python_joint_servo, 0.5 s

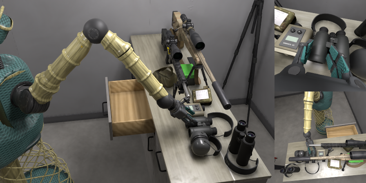R joints 149 27 -53 102 107 -21 -103, 580 -897 1051, 56 -44 -70, -72 -68 -15, 54. Torso joints 633. Camera -504 -1350 2076, 64 49 -59, 60 -80 -1
arm.servo_j([2.608, 0.472, -0.923, 1.775, 1.871, -0.370, -1.795])
arm.gripper.move(0.054)
torso.move(0.633)

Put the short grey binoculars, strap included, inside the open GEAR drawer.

arm.servo_j([2.615, 0.406, -0.963, 1.886, 1.981, -0.430, -1.889])
arm.gripper.move(0.045)
